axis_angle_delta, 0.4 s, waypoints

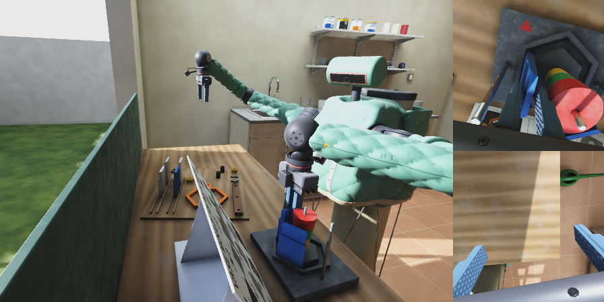R 568 -558 1174, 0 0 -100, 0 -100 0, 110. L 590 320 985, 0 0 -100, 6 100 0, 17. Camera 991 786 1344, -37 -87 -32, -92 38 3

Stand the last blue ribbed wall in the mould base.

right position: 0.0 0.0 0.0; rotation: -0.70 -0.71 0.02 0.1
left position: 0.4 -0.6 8.8; rotation: -0.07 -0.09 0.99 0.5
